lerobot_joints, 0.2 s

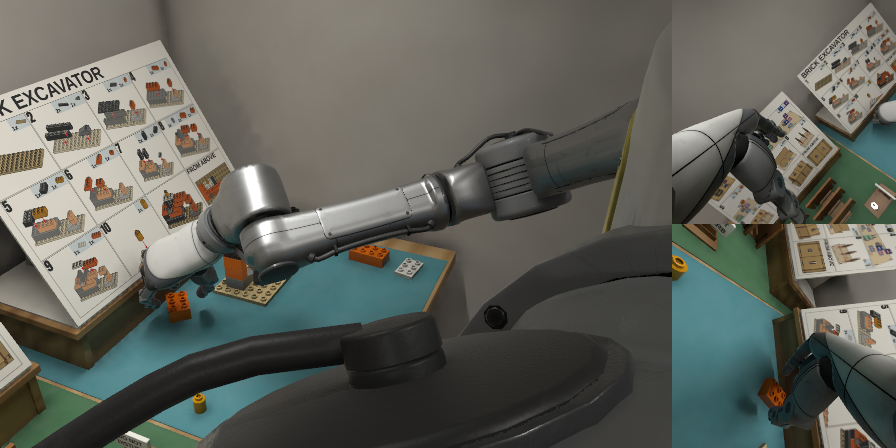R joints 43 37 -61 93 23 -48 4, 725 -130 43, 43 -26 -87, 52 85 0, 33, tips 13 17 134, 16 84 136, 7 47 80, -11 43 71. L joints 58 49 -32 129 53 -110 67, 607 185 370, 0 0 -100, -100 0 0, 104, tips 9 10 133, 25 -112 135, 6 -113 135, -11 -113 131. Torso joints 732. Base. Camera 87 282 581, 55 -67 -50, -77 -63 0
{"right_j1.pos": 42.8, "right_j2.pos": 37.1, "right_j3.pos": -60.7, "right_j4.pos": 93.3, "right_j5.pos": 22.8, "right_j6.pos": -48.1, "right_j7.pos": 3.6, "right_grip.pos": 32, "right_thumb_x.pos": 13.0, "right_thumb_y.pos": 16.6, "right_thumb_z.pos": 134.3, "right_index_x.pos": 16.2, "right_index_y.pos": 84.3, "right_index_z.pos": 135.6, "right_middle_x.pos": 6.8, "right_middle_y.pos": 47.1, "right_middle_z.pos": 80.2, "right_ring_x.pos": -10.6, "right_ring_y.pos": 43.4, "right_ring_z.pos": 71.2, "left_j1.pos": 58.4, "left_j2.pos": 48.8, "left_j3.pos": -32.5, "left_j4.pos": 128.6, "left_j5.pos": 53.1, "left_j6.pos": -110.0, "left_j7.pos": 67.5, "left_grip.pos": 100, "left_thumb_x.pos": 8.8, "left_thumb_y.pos": 9.9, "left_thumb_z.pos": 133.1, "left_index_x.pos": 24.9, "left_index_y.pos": -112.5, "left_index_z.pos": 134.8, "left_middle_x.pos": 6.5, "left_middle_y.pos": -112.6, "left_middle_z.pos": 135.3, "left_ring_x.pos": -11.4, "left_ring_y.pos": -113.3, "left_ring_z.pos": 131.3, "t1.pos": 732.0, "forward.pos": 0.0, "left.pos": 0.0, "turn_left.pos": 0.0}

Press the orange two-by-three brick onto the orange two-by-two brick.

{"right_j1.pos": 42.6, "right_j2.pos": 36.9, "right_j3.pos": -60.7, "right_j4.pos": 93.0, "right_j5.pos": 22.5, "right_j6.pos": -47.8, "right_j7.pos": 3.6, "right_grip.pos": 31, "right_thumb_x.pos": 13.2, "right_thumb_y.pos": 18.1, "right_thumb_z.pos": 134.3, "right_index_x.pos": 16.2, "right_index_y.pos": 83.3, "right_index_z.pos": 135.5, "right_middle_x.pos": 6.9, "right_middle_y.pos": 47.4, "right_middle_z.pos": 79.7, "right_ring_x.pos": -10.6, "right_ring_y.pos": 43.2, "right_ring_z.pos": 70.7, "left_j1.pos": 58.4, "left_j2.pos": 48.8, "left_j3.pos": -32.5, "left_j4.pos": 128.6, "left_j5.pos": 53.1, "left_j6.pos": -110.0, "left_j7.pos": 67.5, "left_grip.pos": 100, "left_thumb_x.pos": 8.8, "left_thumb_y.pos": 9.9, "left_thumb_z.pos": 133.1, "left_index_x.pos": 24.9, "left_index_y.pos": -112.5, "left_index_z.pos": 134.9, "left_middle_x.pos": 6.4, "left_middle_y.pos": -112.6, "left_middle_z.pos": 135.3, "left_ring_x.pos": -11.4, "left_ring_y.pos": -113.3, "left_ring_z.pos": 131.3, "t1.pos": 731.9, "forward.pos": 0.1, "left.pos": 0.0, "turn_left.pos": 0.0}
